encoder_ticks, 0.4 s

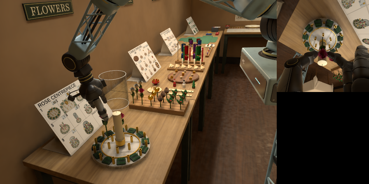R joints -27 61 -34 87 28 55 44, 750 33 215, -22 -14 -97, 54 -84 0, 28, tips 0 -28 175, 30 111 168, 0 23 178, -30 108 169. Torso joints 733. Camera 377 817 692, 23 -88 -41, -97 -22 -7
1737,2746,1660,3033,2366,2674,2543,28,0,-28,175,30,111,168,0,23,178,-30,108,169,733

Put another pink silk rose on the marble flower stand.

1734,2765,1664,3033,2371,2647,2550,13,0,-26,174,30,115,165,0,20,177,-30,108,170,733
